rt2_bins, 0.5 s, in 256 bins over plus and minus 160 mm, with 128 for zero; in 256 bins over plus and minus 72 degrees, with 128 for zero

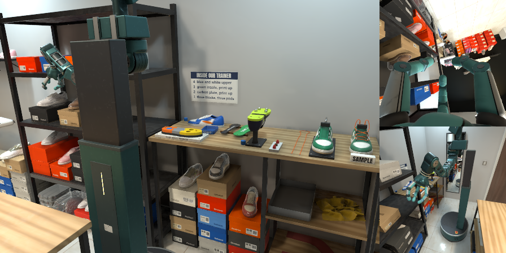R 145 689 359, 8 71 -70, -66 56 50, 45, tips 0 -31 153, 27 15 152, -26 15 152. Base. Camera -941 -853 559, 84 47 -27, 48 -87 -3

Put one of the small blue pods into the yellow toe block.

0 145 107 102 138 125 121 177 128 128 128 128 128 128 128 128 128 128 128 128
